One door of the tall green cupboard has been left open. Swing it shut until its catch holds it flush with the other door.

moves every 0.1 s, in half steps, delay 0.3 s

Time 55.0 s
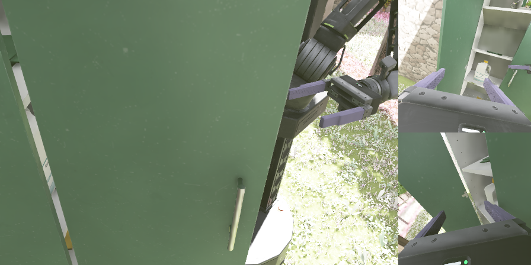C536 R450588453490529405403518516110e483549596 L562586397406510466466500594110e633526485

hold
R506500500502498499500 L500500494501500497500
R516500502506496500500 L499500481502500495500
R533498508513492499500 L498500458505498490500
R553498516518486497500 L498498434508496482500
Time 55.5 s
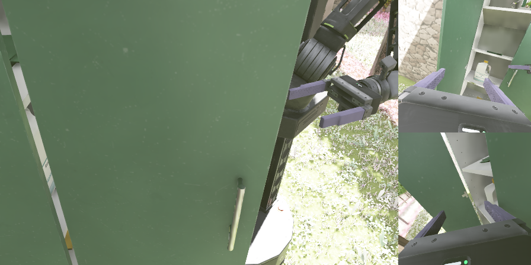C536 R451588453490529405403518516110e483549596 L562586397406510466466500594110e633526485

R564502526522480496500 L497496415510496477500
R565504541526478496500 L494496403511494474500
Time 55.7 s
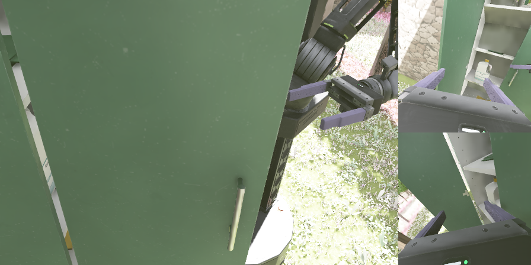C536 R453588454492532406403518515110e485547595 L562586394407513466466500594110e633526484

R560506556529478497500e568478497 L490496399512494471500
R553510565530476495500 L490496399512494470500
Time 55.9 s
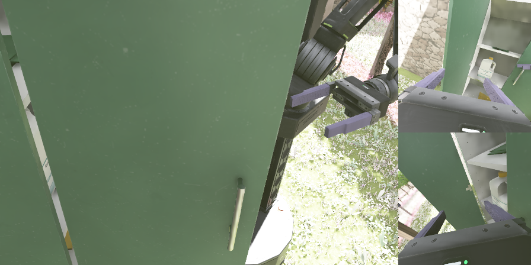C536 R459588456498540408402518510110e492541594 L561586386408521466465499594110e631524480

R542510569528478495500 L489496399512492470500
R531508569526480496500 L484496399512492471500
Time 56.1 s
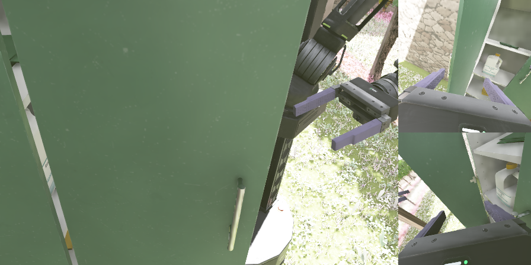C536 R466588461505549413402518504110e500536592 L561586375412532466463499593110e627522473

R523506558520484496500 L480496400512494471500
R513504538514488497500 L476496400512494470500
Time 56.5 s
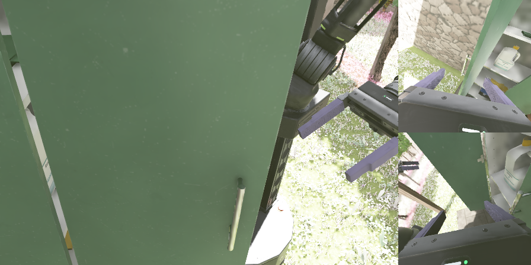C536 R475590476519565426402521494110e511535593 L557585353423554467459498591110e617519457

R499498503 L447498426509494475500
L441498442506496483500
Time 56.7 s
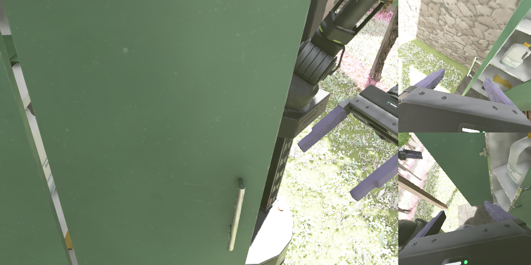C536 R476591479522568430403522491110e512534593 L553585340432566469457499590110e607520443

L449496462
L463496482499498498500
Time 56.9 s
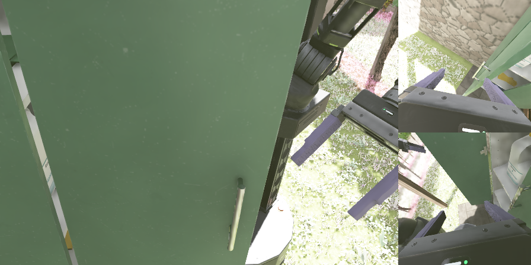C536 R476591479523568430403522490110e512534593 L549584333438573470456499590110e603522439

L481498495
L494498500
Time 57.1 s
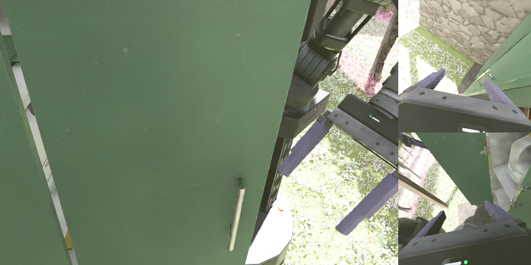C536 R476591479523568431403522490110e512534593 L542584327442577471455500589110e596525431

hold
hold
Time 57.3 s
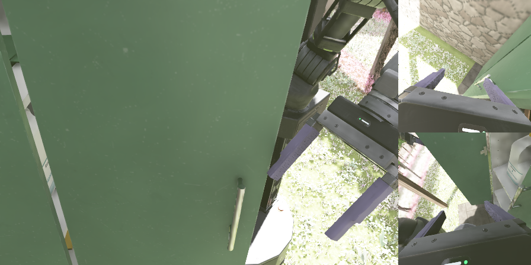C536 R476591479523568431403522490110e512534593 L539584326443577471455500589110e593526429

hold
hold
hold
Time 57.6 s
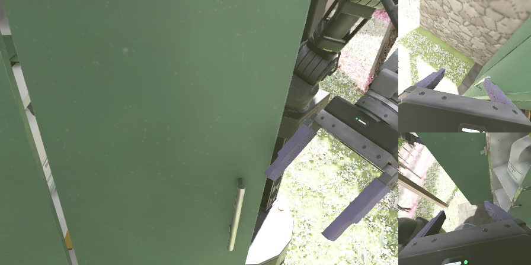C536 R476591479523568431403522490110e512534593 L538584326443577471454500589110e592527429

L503498503
R503498503
hold
R501500502
hold
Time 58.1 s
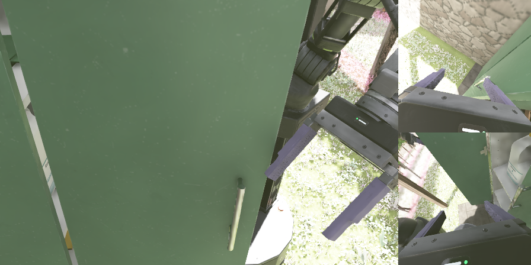C536 R476591479523568431403522490110e512534593 L539584326443577471454500589110e593526429

L499498503
R501498502 L498498511
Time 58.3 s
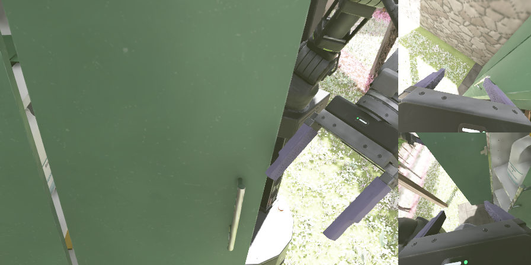C536 R476591480523568430403522490110e512534593 L539584326443577471454500589110e593526429

L494498524500502500500
L490496536500504500500
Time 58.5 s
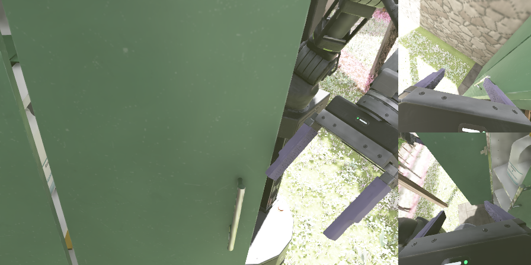C536 R476591479523568431403522490110e512534593 L539584326443577471454500589110e593526429

L488496546499506498500
L488496552497508499500
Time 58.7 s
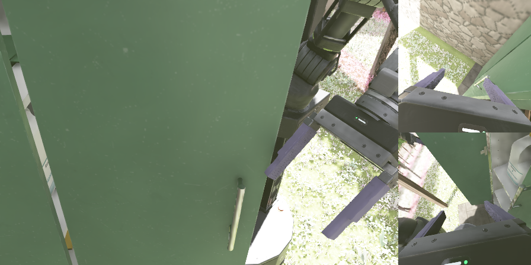C536 R476591479523568431403522490110e512534593 L538584327443577471454500589110e593526430

L484498564498510501500
L483496573497510499500
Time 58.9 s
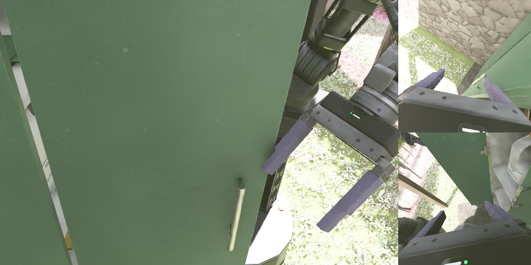C536 R476591479523568431403522490110e512534593 L537584330442577471456500590110e594524432

L485496581497514499500
L482496591497516499500
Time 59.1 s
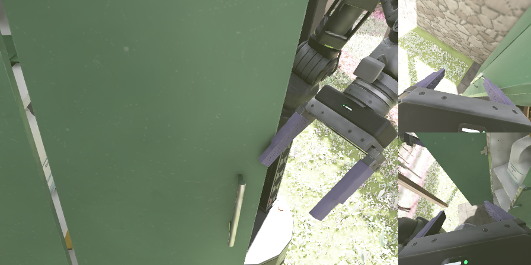C536 R476591479523568431403522490110e512534593 L537584335442577472458501591110e597522436

L478496599497516499500
L472496603499516498500
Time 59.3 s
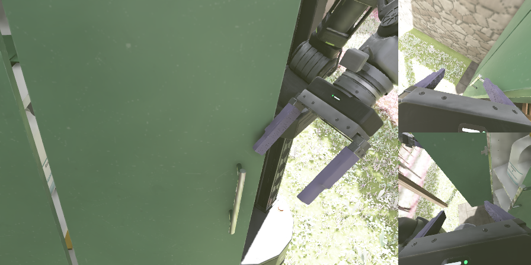C536 R476591479523568431403522490110e512534593 L535584343441576474461502592110e601520441

L467496603497516499500
L460498600497518499500
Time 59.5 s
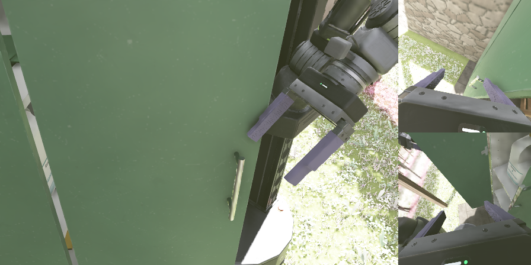C536 R476591480523568431403522490110e512534593 L533584353440576476467504594110e606519446

L454498597497518499500
L447498594497516499500
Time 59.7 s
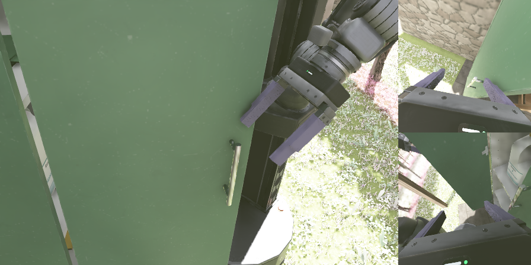C536 R476591480523568431403522490110e512534593 L530583364439576479473505596110e611518452

L443498589500516500500
L437498587500516500500
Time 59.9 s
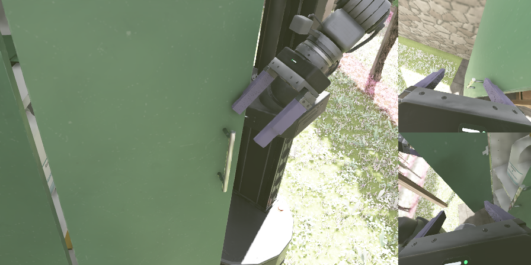C536 R476591480523568431403522490110e512534593 L525583375438576482479506598110e615518456

L433496582498514501500
L427496578497512499500
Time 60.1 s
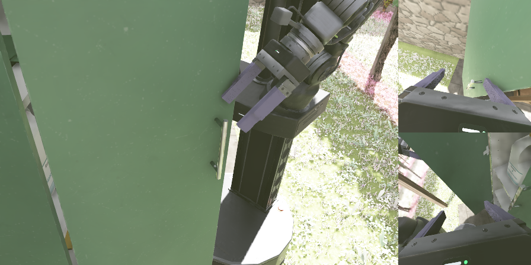C536 R476591480523568431403522490110e512534593 L519583385437576484485508599110e618519459

L424498575498512501500
L419498568498512501500
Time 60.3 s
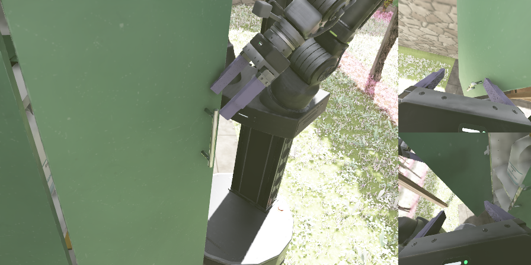C536 R476591480523568431403522490110e512534593 L512583395436576488491508599110e618519459

L417498563498512501500
L417498556498510501500
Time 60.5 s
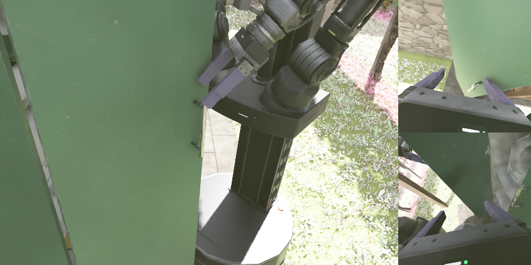C536 R476591480523568430403522490110e512534593 L504582404436576490495509599110e616518459

L419498551498508501500
L421496544501508502500
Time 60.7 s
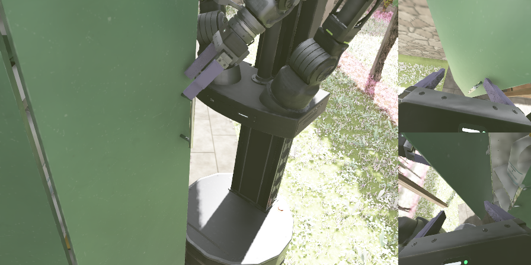C536 R476591480523568430403522490110e512534593 L496582412436576492500510599110e612517457

L422498537501508502500
L426498531499506503500
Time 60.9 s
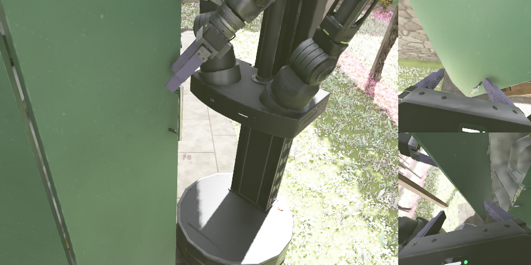C536 R476591480523568430403522490110e512534593 L486582418436576494504511599110e607517454

L427498528498506501500
L431498522
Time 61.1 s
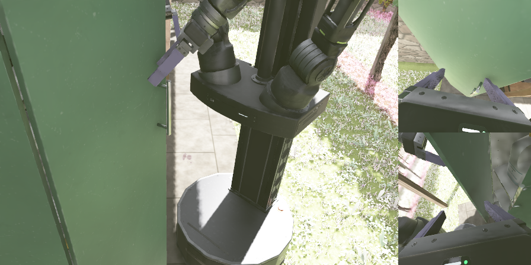C536 R476591480523568430403522490110e512534593 L475582424435576497508511599110e597516450

L434498517499504503500e440506495
L439498513499504503500
